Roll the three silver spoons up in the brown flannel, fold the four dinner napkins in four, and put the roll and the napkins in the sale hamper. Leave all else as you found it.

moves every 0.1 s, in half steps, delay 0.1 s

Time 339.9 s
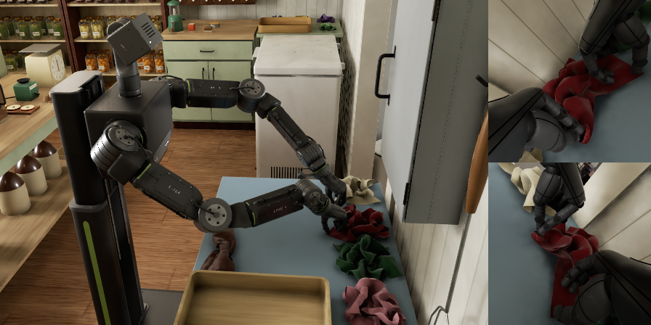C528 R566726559505600502592495538024t512521604i520558605m505557605r492534555l482533550e474682518 L572723586505600497415506552000t512462603i521459605m504459605r492466552l482467547e502643645

R498510498
R498512498 Lt499498499r500500499
R498500500
R498498498t501500501m500501500 Lm499500500
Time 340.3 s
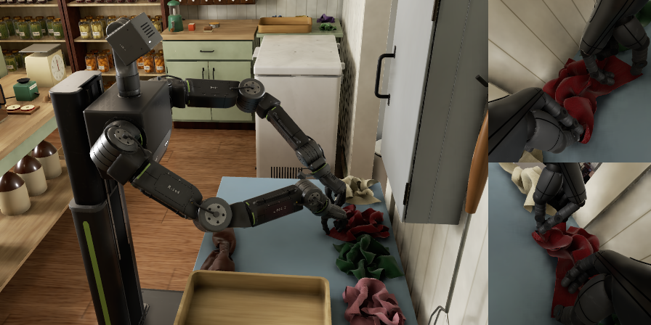C528 R566726559505600502592495538024t512521604i520557605m505557606r492534555l482533550e474682519 L571723586505600497415506552000t512462603i521459605m504459605r492465552l482467547e502643645

hold
Rm500501499 Lt500498499l501500499
Lt500498499i501500500
hold
hold
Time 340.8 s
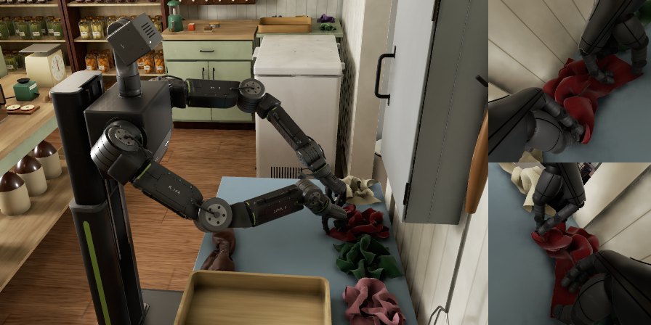C528 R566726559504600502592495538024t513521605i520557605m505558605r492534555l482533550e474682518 L572723586505600497415506552000t512462603i521459605m503459605r492465551l482467546e502644645

R498502500
R498504500498500502500m500499500
hold
Li499500500
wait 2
